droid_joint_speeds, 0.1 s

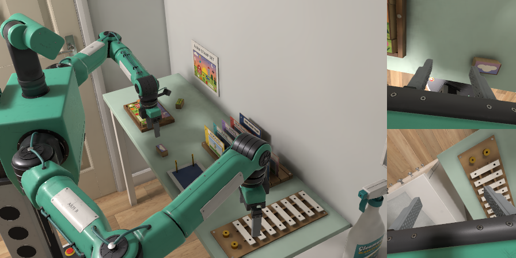R joints 90 60 -78 94 -89 102 -146, 601 -399 220, 0 0 -100, 0 100 0, 110. L joints 83 68 -97 138 78 -83 -89, 381 276 69, 1 1 -100, 35 -94 0, 65. Torso joints 567. Base. Camera 393 -1112 1004, 9 82 -57, 99 -15 -6

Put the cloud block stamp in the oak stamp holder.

[0.00, 0.00, 0.00, 0.01, 0.00, 0.00, 0.01, 0.00, -0.10, -0.65, 0.08, -0.20, -0.01, -0.03, 0.52, 0.41, 0.000, 0.000, 0.000, 0.00]
